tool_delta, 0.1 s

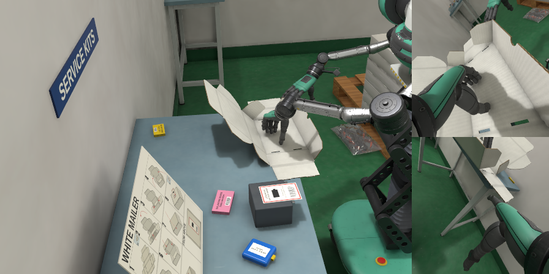R 349 1039 1777, -14 98 -10, -77 -18 -61, 96, tips 17 -31 114, 27 143 96, 4 153 102, -18 145 97, -38 123 85. L 199 963 1438, -8 100 -2, 21 0 -98, 64, tips 14 -8 124, 20 -90 125, 4 -85 125, -13 -87 121, -28 -89 109. Base. Camera 1830, -4 55 83, 100 7 0

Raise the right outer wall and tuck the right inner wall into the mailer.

R491517487500500500500t500500500i500500500m501499500r500500500l500500500 L503503513499501501485t501498500i501504500m500500500r500500500l500499500
